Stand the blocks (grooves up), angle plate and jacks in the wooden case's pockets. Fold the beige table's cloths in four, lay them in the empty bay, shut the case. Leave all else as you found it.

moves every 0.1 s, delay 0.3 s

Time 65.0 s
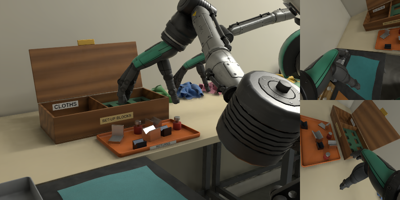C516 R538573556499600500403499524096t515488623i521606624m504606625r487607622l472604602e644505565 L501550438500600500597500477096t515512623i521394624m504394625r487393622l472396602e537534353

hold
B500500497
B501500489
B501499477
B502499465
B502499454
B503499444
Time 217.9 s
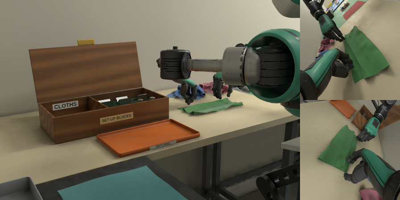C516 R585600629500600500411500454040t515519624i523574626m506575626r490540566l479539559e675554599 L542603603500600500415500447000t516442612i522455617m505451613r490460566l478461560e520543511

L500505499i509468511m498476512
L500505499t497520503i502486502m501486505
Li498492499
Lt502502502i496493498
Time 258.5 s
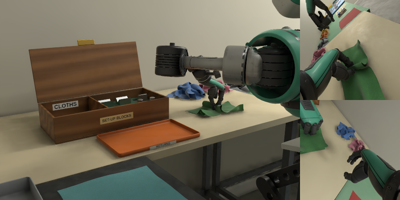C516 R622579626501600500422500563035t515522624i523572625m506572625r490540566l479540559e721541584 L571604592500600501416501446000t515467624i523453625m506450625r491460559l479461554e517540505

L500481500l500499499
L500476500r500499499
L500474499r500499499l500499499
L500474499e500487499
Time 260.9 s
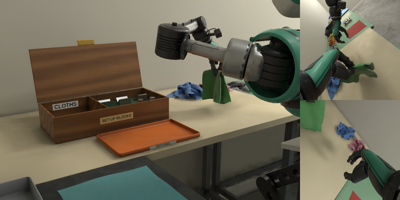C516 R622579626501600500422501563035t515522624i523572625m506572625r490540566l479540559e721541584 L570567592500600500416500446000t515466624i524452625m506451626r490457555l478458551e517525504

hold
hold
hold
hold
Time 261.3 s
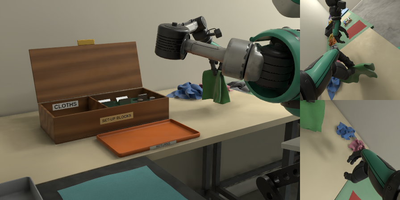C516 R622579626501600500422501563035t515522624i523572625m506572625r490540566l479540559e721541584 L570567592500600500416500446000t515466624i524452625m506451626r490457555l478458551e517525504

hold
hold
hold
hold
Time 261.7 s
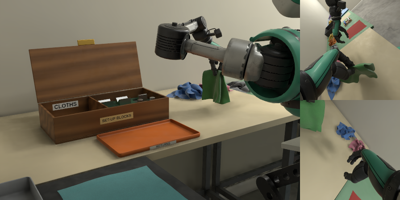C516 R622579626501600500422501563035t515522624i523572625m506572625r490540566l479540559e721541584 L570567592500600500416500446000t515466624i524452625m506451626r490457555l478458551e517525504

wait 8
L498498499500499500500
L496496498500498500500
L493492496500496500500
L491488494500493500500
L487484492500490500500
L483480490500488500500
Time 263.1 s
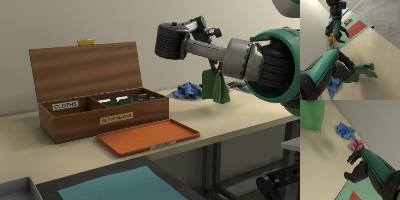C516 R622579626501600500422501563035t515522624i523572625m506572625r490540566l479540559e721541584 L570566591500600500416500445000t515466624i524452625m506451626r490457555l478458551e517525503

L479475487500486500500
L475472486500484500500
L472473485500483500500e495486472
L470476485500483499500
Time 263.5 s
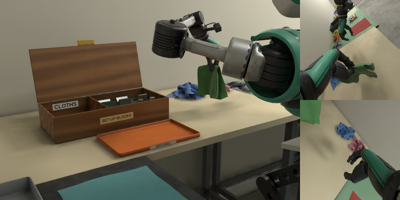C516 R622579626501600500422501563035t515522624i523572625m506572625r490540566l479540559e721541584 L565560589500600500424500435000t515466624i524452625m506451626r490457555l478458551e515522497

L465482485500483499500t505463482
L460487484500483500500
L455493484500484500500
L453497484501484500500e496503471
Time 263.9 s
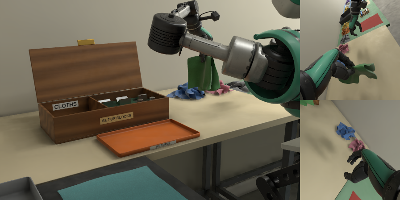C516 R622580626501600500422501563035t515522624i523572625m506572625r490540566l479540559e721542584 L554550583500600501441501419000t515466624i524452625m506451626r490457555l478458551e512518486

L451499484501484500500
L450499483501484501500
L450499483501483500500
L451499484502483500500
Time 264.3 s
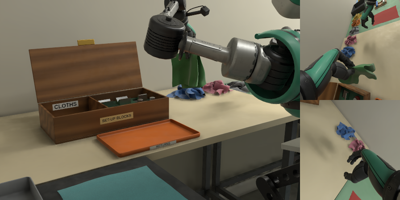C516 R622579626501600500422500563035t515522624i523572625m506572625r490540566l479540559e721541584 L537547577501600502461502408000t514466624i524453625m506450626r490457555l478458551e510519474

L451499484501484500500
L451499484501484500500e501503483
L451499484501484500500
L451498484502484501500
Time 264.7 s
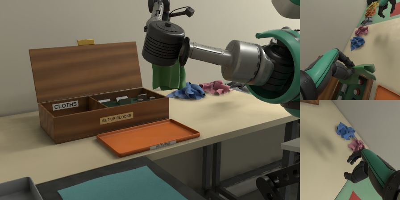C516 R622579626501600500422501563035t515522624i523572625m506572625r490540566l479540559e721541584 L517546570501600504483504402000t514466624i524453625m506450626r490457555l478458551e509523464

L451499483501484501500
L451499484501483500500
L451499484501483500500
L451499484501484500500
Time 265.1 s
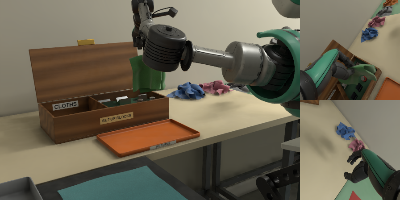C516 R622579626501600500422500563035t515522624i523572625m506572625r490540566l479540559e721541584 L497546564500600506505506400000t514466624i524453625m506450626r490457555l478458551e509524458

L451500483502486501500
L451501483502488501500e501498498
L451501483502490501500
L451500483502492501500
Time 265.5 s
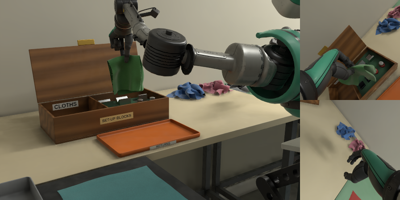C516 R622579626501600500422501563035t515522624i523572625m506572625r490540566l479540559e721541584 L477546558498600508528508404000t514466624i524453625m506450626r490457555l478458551e510526455

L451502483501493502500
L452501483501493502500
L452501483502493502500
L454503484502493502500
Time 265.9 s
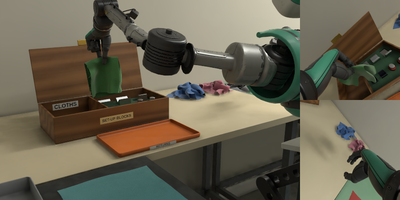C516 R622579626501600500422500563035t515522624i523572625m506572625r490540566l479540559e721541584 L457546551497599510541510410000t513466624i524453625m506450626r490457555l478458551e509526456

L464509489502495502500
L477515495502497502500
L488520499502498502500
L495520501502499502500
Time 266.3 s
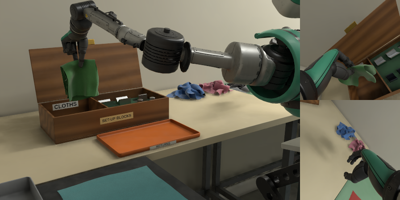C516 R622579626501600500422501563035t515522624i523572625m506572625r490540566l479540559e721541584 L437547544494599512549513414000t513466624i524453625m506450626r490457555l478458551e509526461

L498515502
L499510501501500501500
L500504501
hold
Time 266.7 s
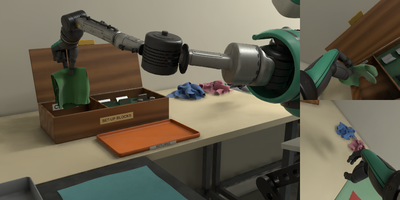C516 R622579626501600500422501563035t515522624i523572625m506572625r490540566l479540559e721541584 L431554544492599514552516416000t513466624i524453625m506450626r490457555l478458551e508528463

hold
hold
hold
hold
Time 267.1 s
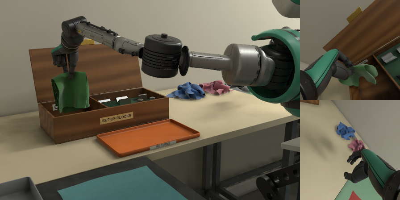C516 R622579626501600500422501563035t515522624i523572625m506572625r490540566l479540559e721541584 L430557544491598515552517416000t513466624i524453625m506450626r490457555l478458551e508529462

hold
hold
hold
hold
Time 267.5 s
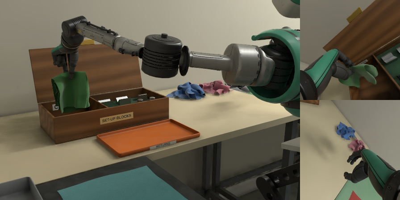C516 R622579626501600500422501563035t515522624i523572625m506572625r490540566l479540559e721541584 L431557544491598515552517416000t513466624i524453625m506450626r490457555l478458551e508529462

hold
hold
L500502500
L500504500501500501500
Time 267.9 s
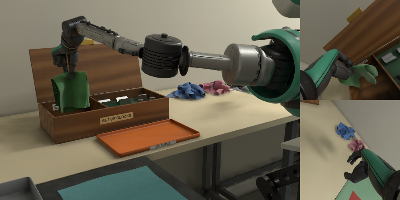C516 R622579626501600500422501563035t515522624i523572625m506572625r490540566l479540559e721541584 L431557544491598515552517416000t513466624i524453625m506450626r490457555l478458551e508529462

L499509501502500501500
L498512502503500502500
L496516503504500502500e500504495
L495517506505500503500
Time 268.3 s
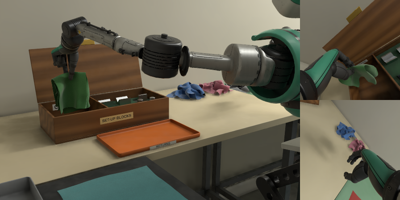C516 R622579626501600500422501563035t515522624i523572625m506572625r490540566l479540559e721541584 L430558544491598515551518416000t513466624i524453625m506450626r490457555l478458551e508530462

L494514509507500504500
L493512511507500505500
L493510511508499505500
L493510511508499505500
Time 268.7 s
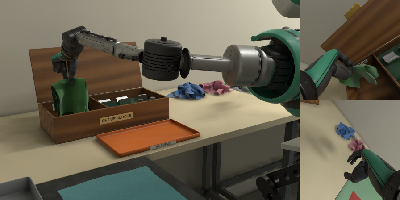C516 R622579626501600500422501563035t515522624i523572625m506572625r490540566l479540559e721541584 L429563546488597520551524417000t513466624i524453625m506450626r490457555l478458551e508532460

L492509511508500505500
L492509512507500505500
L493508511506500504500
L495506509505500503500
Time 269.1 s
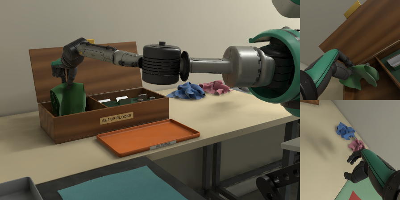C516 R622579626501600500422501563035t515522624i523572625m506572625r490540566l479540559e721541584 L426568551482594530549535420000t513466624i524453625m506450626r490457555l478458551e508535460

L497503505504500503500
L498502503503500502500
hold
hold
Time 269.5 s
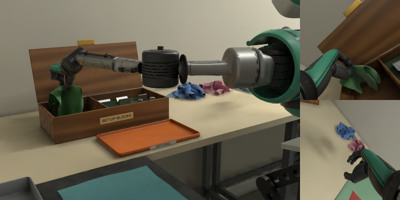C516 R622579626501600500422501563035t515522624i523572625m506572625r490540566l479540559e721541584 L423571556477590538547544424000t513466624i524453625m506450626r490457555l478458551e507538463

hold
hold
hold
hold
